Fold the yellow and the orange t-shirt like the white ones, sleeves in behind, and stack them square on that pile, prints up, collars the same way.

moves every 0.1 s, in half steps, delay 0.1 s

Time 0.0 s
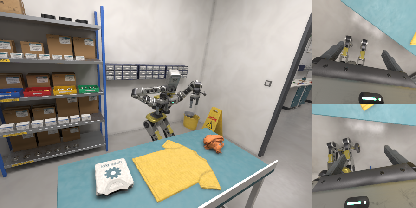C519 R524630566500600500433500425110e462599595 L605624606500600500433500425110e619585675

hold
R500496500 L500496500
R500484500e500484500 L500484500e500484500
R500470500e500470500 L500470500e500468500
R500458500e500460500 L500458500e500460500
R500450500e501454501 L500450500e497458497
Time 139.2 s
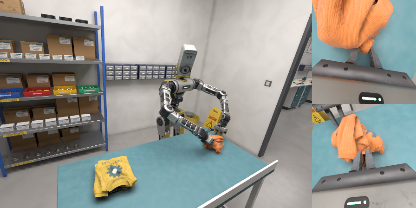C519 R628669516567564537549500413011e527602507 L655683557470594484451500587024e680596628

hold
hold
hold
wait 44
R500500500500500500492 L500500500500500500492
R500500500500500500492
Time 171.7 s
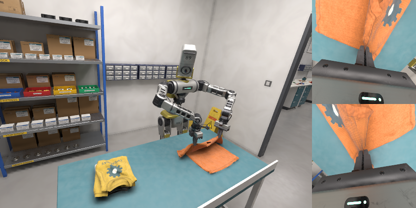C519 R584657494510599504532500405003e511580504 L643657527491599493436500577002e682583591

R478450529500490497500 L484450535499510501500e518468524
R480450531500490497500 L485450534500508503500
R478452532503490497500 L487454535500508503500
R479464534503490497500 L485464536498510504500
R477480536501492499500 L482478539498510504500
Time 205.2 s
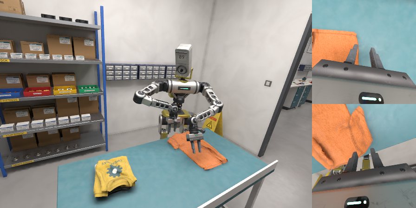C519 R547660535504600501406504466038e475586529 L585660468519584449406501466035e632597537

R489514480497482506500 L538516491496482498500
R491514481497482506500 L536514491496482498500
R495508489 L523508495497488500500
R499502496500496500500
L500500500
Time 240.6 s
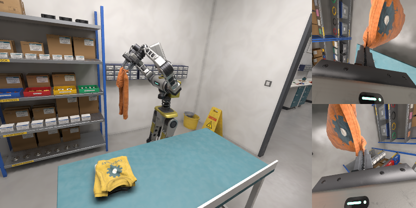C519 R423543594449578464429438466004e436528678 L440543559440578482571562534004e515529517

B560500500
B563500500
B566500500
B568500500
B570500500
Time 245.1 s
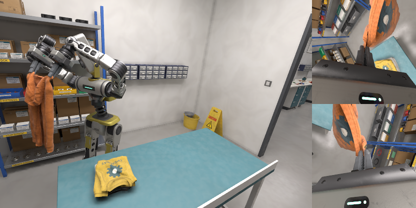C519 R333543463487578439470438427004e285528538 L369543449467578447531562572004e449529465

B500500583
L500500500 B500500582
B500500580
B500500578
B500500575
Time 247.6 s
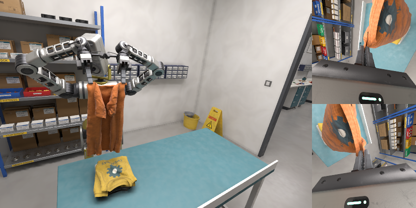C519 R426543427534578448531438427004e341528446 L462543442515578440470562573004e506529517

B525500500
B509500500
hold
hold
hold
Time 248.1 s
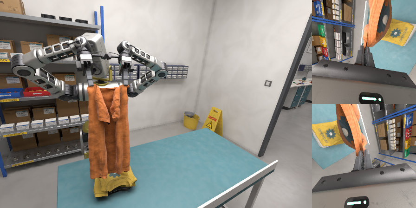C519 R430542419534578448531438428004e346528435 L465542434515578439470562572004e510529506

hold
hold
hold
hold
hold
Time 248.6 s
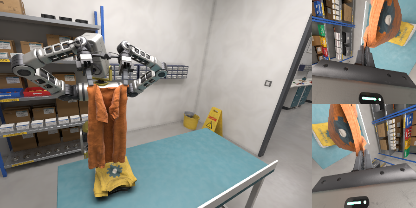C519 R430543419534578448531438428004e346528436 L465543434515578439470562572004e510529507

hold
hold
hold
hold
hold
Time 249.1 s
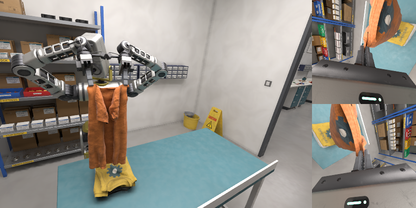C519 R430543419534578448531438428004e346528436 L465543434515578439470562572004e510529507

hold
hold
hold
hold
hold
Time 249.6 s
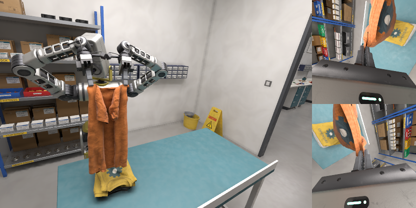C519 R430543419534578448531438428004e346528436 L465543434515578439470562572004e510529507

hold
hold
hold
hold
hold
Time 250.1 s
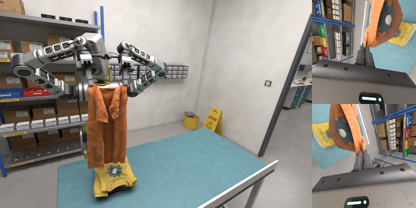C519 R430543419534578448531438428004e346528436 L465543434515578439470562572004e510529507

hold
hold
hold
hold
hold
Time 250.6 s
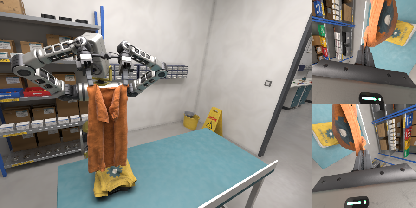C519 R430543419534578448531438428004e346528436 L465543434515578439470562572004e510529507

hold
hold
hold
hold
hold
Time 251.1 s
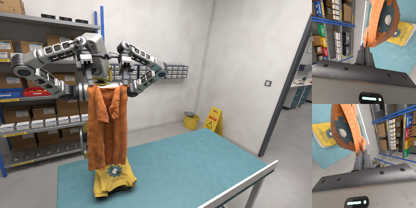C519 R430543419534578448531438428004e346528436 L465543434515578439470562572004e510529507

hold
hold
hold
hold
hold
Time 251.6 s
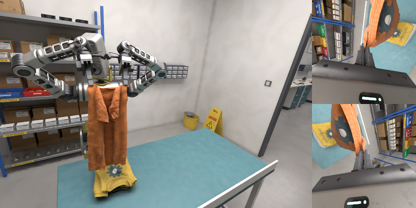C519 R430543419534578448531438428004e346528436 L465543434515578439470562572004e510529507

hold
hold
B501500500
B508500500
B518500500
B521500500
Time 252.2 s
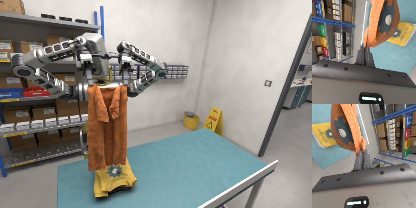C519 R430542418534578448531438428004e346528434 L466542433515578439470562572004e511529506

B513500500
hold
hold
hold
hold
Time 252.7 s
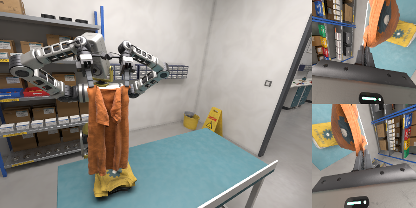C519 R432542413534578448531438428004e349528429 L468542429515578439470562572004e513529500

hold
hold
hold
hold
hold
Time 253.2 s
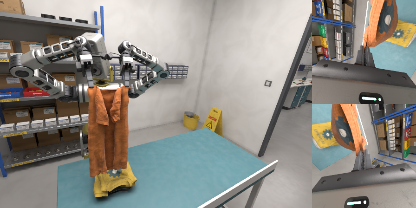C519 R433543413534578448531438428004e349528429 L468543428515578439470562572004e513529500

hold
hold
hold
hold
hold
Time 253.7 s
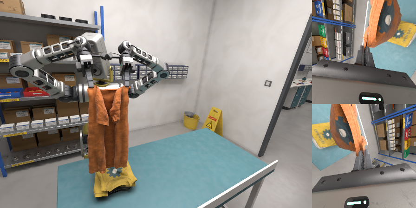C519 R433543413534578448531438428004e349528429 L468543428515578439470562572004e513529500

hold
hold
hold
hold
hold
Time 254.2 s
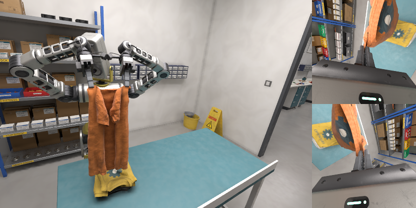C519 R433543413534578448531438428004e349528429 L468543428515578439470562572004e513529500

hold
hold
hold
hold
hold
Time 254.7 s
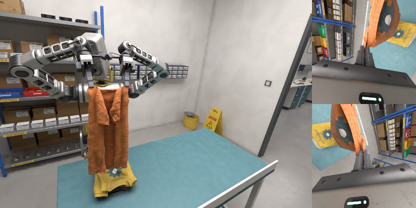C519 R433543413534578448531438428004e349528429 L468543428515578439470562572004e513529500

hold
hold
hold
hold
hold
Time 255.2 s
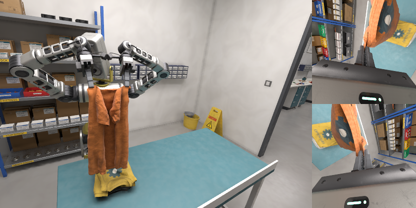C519 R433543413534578448531438428004e349528429 L468543428515578439470562572004e513529500

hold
R506504497 L506502497
R513508493 L511506495
R516510490 L514508492
R514510492500498500500 L514508492500498500500
R511510492 L514506492
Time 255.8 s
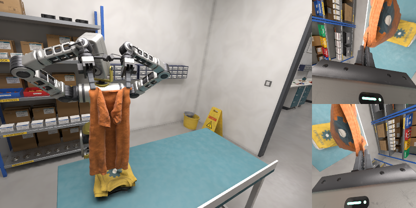C519 R436545411534578448531438428004e351529428 L471544426515578440469562572004e514530500

R513508490 L513506493
R514508492 L514508495
R514510492500498500500 L514508495
R514510492 L513506493500498500500
R513510493 L511506492
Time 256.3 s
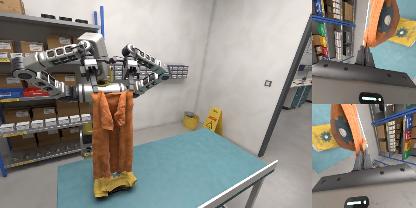C519 R439547409535578449532439428004e353530427 L474546425516578440469562572004e516532501

R509510495 L510510493
R504512493 L506512494
R502514493 L503514494
R500514494 L503514494
R502514496 L503514494
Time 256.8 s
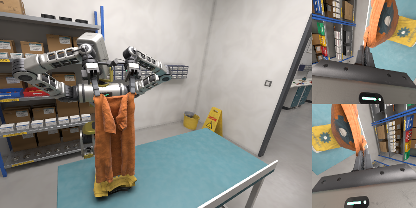C519 R441550407535578449532438428004e354531426 L476549423516578440468562572004e517534500

R502514496 L502514496
R501518499 L500518500
R498522504501500501500 L498522504501500501500
R498526507 L497524506
R497526508501500501500 L497526508503500500500
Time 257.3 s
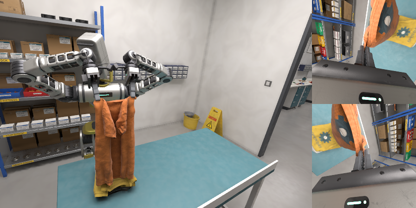C519 R441555407535579449532439428004e354533425 L476554423515579440468561572004e519536500

R493524515504498502500e492502500 L493526515504500502500
R490522521506500503500 L490524524506500503500
R488522525506500503500 L488522525506500503500e504500510
R487524527506500503500 L488522525506500503500
R487524527506500503500 L488522525506500503500
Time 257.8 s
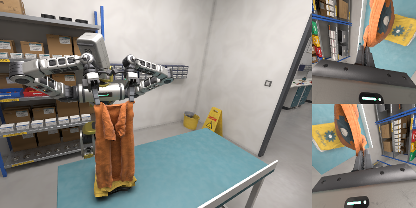C519 R438563413533582453533443425004e351535424 L473562429514582444467557575004e521538502

R488524525507500504500 L490524527507500502500
R487528527507500504500 L488526528507500502500
R487530529508500503500 L487530529508500503500
R487532529510500504500 L487532529510500504500
R487532529510498504500 L487532529510500504500
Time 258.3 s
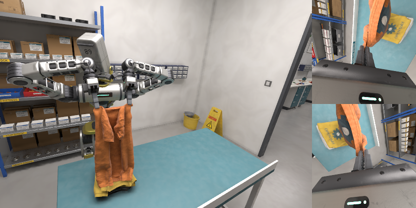C519 R435570420531585458535449422004e350536423 L470568436512585449466552578004e522539502

R487532529510498504500 L487534529510500504500
R487532529510500504500e494500500 L485532528510500504500
R485532528510500504500e494500500 L484532529510500504500
R484532529508500506500e496506496 L485532531508500503500
R484534529508500506500 L487532529508500503500
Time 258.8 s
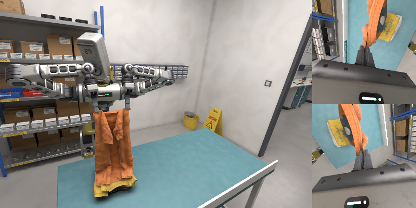C519 R431580428527590466537458417004e349538422 L466578444508590457464543583004e523541503

R487532529510500504500 L487532529510500504500
R487532529510500504500 L487532529510500504500
R487532529508500503500 L485532528510500504500
R487532529508500503500 L485532528510500504500e504504502
R484532529510500504500 L487532529508500503500e503502503
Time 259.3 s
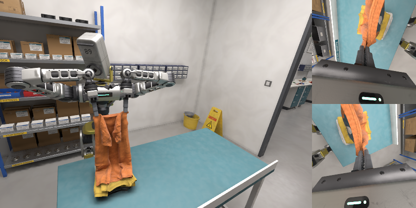C519 R427589437524593474538466414004e348540421 L462587452504594466462534586004e524543502

R484532529510500504500 L487532529507500504500
R487532529510500504500 L485532531510500504500
R487532529513500507500 L487532529514500506500
R485532528517500509500 L485532528517500509500
R485534528520500509500 L487532527520500509500
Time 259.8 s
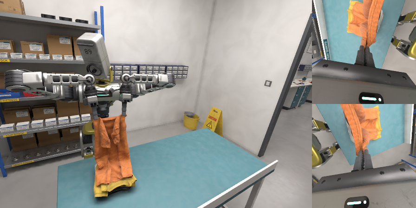C519 R423597444519597483539476411004e349543419 L459595460500597474461524589004e525545502

R487532527520500509500e502514493 L487532527520500509500
R487532527520500509500 L485532528520500509500
R487532529520500509500 L487532529518500507500
R487532529520500509500 L485532528518500507500
R487528527518500507500 L488530525518500507500
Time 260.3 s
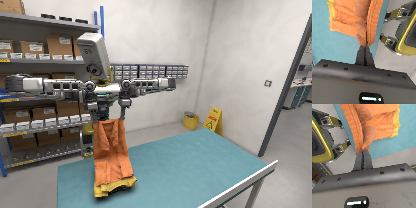C519 R420606452511599501540496409004e350548417 L455604468492599492459504591004e526550499

R491518514 L493518515511500506500
R497506506504500502500 L497506506
hold
hold
hold
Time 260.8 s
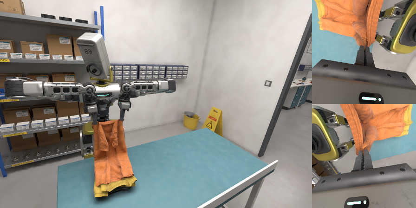C519 R418609455508599508540504409004e350551416 L453608470489599499459497591004e526553498

hold
hold
hold
hold
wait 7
R504504490 L504510490
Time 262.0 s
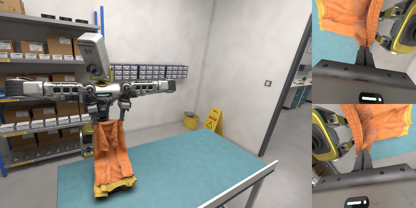C519 R418609454508599508540504409004e350551416 L453608470489599499459497591004e526553498

R507510482501500501500 L509518483503500500500
R509512478504500502500 L510518479504500502500e500506497
R509512478 L509514478e500504497
R508512479501500501500 L508510479501500501500
R510512479503500503500 L509512480504500502500
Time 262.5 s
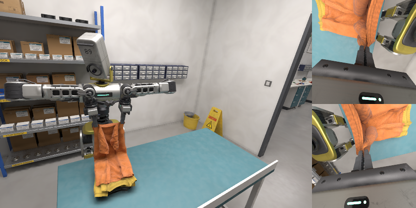C519 R420611450508599510540506409004e350554415 L455611466488599500459495591004e527555497

R512516475504498502500 L515516475504500502500
R513520471504500502500 L516520471
R512524469504500502500 L513524471504500502500
R512524469504500502500 L513524471504500502500
R513522468504500502500 L515522469504500502500
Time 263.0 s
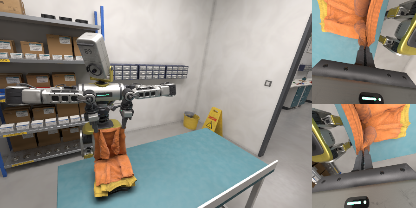C519 R423616443506599513541510409004e351558413 L459616459487599504460491591004e527559495

R515522469503500503500e510510496 L515522469
R513524471503500503500e511506497 L515524469504500502500
R515522469504500502500 L515522469
R513522468504500502500 L515522469503500503500
R512524469504500502500 L515524469504500502500
